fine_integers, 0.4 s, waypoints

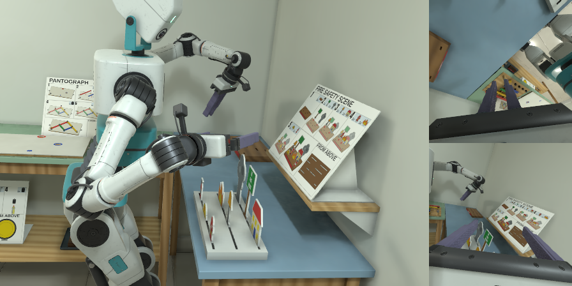R 274 -423 344, 70 71 -7, 71 -68 21, 128. L 378 216 254, -33 34 -88, -72 -70 0, 22. Base. Camera -39 -1392 639, 26 92 -29, 97 -24 9
27414,-42252,34431,-17976,-9858,-18328,12800,37790,21632,25395,-26471,11218,6618,2152,0,0,0

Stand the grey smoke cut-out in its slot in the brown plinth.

27417,-42262,34422,-17985,-9853,-18331,12800,37813,21628,25376,-26473,11222,6596,2152,339,-110,-2557
